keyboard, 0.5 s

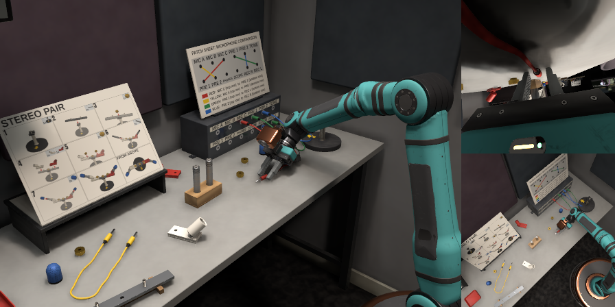R 120 774 1386, -56 61 -56, 71 0 -71, 32. Base. Camera 790, 0 45 90, 100 0 0

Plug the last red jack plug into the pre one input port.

> f1 x32
